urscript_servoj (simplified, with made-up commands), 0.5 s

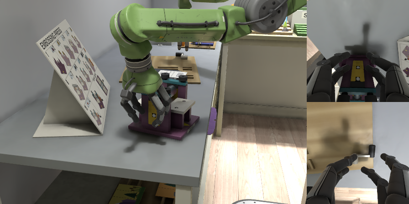R joints 38 18 40 30 147 106 -166, 491 -518 869, 0 0 -100, 8 -100 0, 56, tips 19 -8 147, 18 64 148, -18 15 147, -18 -32 146. L joints 28 -1 50 43 146 131 -88, 464 341 872, -7 -29 -96, 97 -24 0, 38, tips 18 27 146, 18 -27 147, -18 -27 147, -18 28 147. Torso joints 800. Base. Camera 276 1134 1229, 20 -91 -36, -98 -22 0
right: servoj([0.6670, 0.3223, 0.6953, 0.5157, 2.5589, 1.8527, -2.9053])
right: rq_move(141)
right: set_thumb([0.019, -0.008, 0.147])
right: set_index([0.018, 0.064, 0.148])
right: set_middle([-0.018, 0.015, 0.147])
right: set_ring([-0.018, -0.032, 0.146])
left: servoj([0.4945, -0.0205, 0.8772, 0.7591, 2.5402, 2.2814, -1.5291])
left: rq_move(178)
left: set_thumb([0.018, 0.027, 0.146])
left: set_index([0.018, -0.027, 0.147])
left: set_middle([-0.018, -0.027, 0.147])
left: set_ring([-0.018, 0.028, 0.147])
set_torso([0.800])
set_base([0.000, 0.000, 0.0000])

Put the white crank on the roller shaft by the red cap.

right: servoj([0.6618, 0.3576, 0.6359, 0.4980, 2.5783, 1.8032, -2.8766])
right: rq_move(125)
right: set_thumb([0.019, -0.008, 0.146])
right: set_index([0.018, 0.073, 0.146])
right: set_middle([-0.018, 0.015, 0.146])
right: set_ring([-0.018, -0.031, 0.146])
left: servoj([0.4942, -0.0196, 0.8767, 0.7585, 2.5402, 2.2813, -1.5288])
left: rq_move(177)
left: set_thumb([0.018, 0.027, 0.147])
left: set_ring([-0.018, 0.027, 0.146])
set_base([0.000, 0.000, 0.0002])
